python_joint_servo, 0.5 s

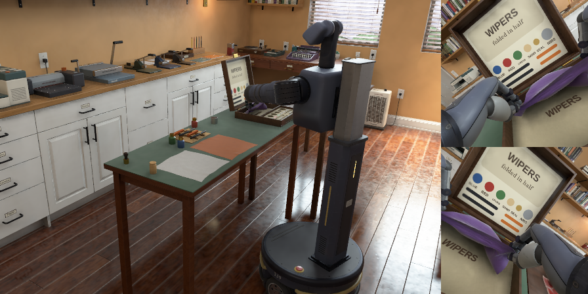R joints 65 50 -69 66 99 -26 -23, 734 -314 859, 36 23 -90, 84 33 42, 0, tips 15 37 125, 24 49 125, 5 48 126, -10 43 56, -22 42 51. L joints 75 -13 -93 58 15 -83 99, 667 -130 857, 42 5 -91, -86 -28 -42, 0, tips 14 -43 123, 23 -49 125, 4 -53 126, -13 -47 121, -28 -49 109. Torso joints 613. Base. Camera -1050 1497 1510, 72 -59 -37, -62 -78 3
right.servo_j([1.128, 0.868, -1.198, 1.159, 1.731, -0.445, -0.402])
right.gripper.move(0.000)
right.move_thumb(0.015, 0.037, 0.125)
right.move_index(0.024, 0.049, 0.125)
right.move_middle(0.005, 0.048, 0.126)
right.move_ring(-0.010, 0.043, 0.056)
right.move_little(-0.022, 0.042, 0.051)
left.servo_j([1.313, -0.223, -1.617, 1.012, 0.261, -1.443, 1.733])
left.gripper.move(0.000)
left.move_thumb(0.014, -0.043, 0.123)
left.move_index(0.023, -0.049, 0.125)
left.move_middle(0.004, -0.053, 0.126)
left.move_ring(-0.013, -0.047, 0.121)
left.move_little(-0.028, -0.049, 0.109)
torso.move(0.613)
base.move(0.000, 0.000, 0.000)

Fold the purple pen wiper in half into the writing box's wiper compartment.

right.servo_j([1.077, 0.934, -1.230, 1.234, 1.758, -0.390, -0.405])
right.move_thumb(0.019, 0.069, 0.110)
right.move_index(0.018, 0.033, 0.118)
right.move_middle(0.005, 0.032, 0.117)
left.servo_j([1.253, -0.230, -1.626, 1.052, 0.223, -1.483, 1.769])
left.move_thumb(0.019, -0.067, 0.110)
left.move_index(0.019, -0.032, 0.117)
left.move_middle(0.005, -0.045, 0.121)
